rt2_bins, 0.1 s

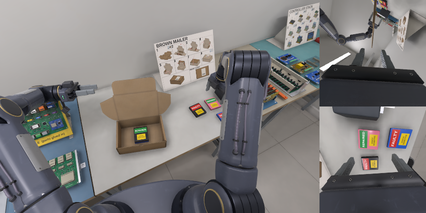R 555 -412 916, -1 0 -100, -94 -34 1, 104. L 578 198 1049, -2 -100 -1, 92 -1 -38, 44. Base. Head -10 52. Camera 48 -13 1544, 60 -11 -79, -17 -98 0

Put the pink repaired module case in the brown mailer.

0 132 120 127 128 128 117 13 128 128 128 128 128 128 152 128 128 128 128 128
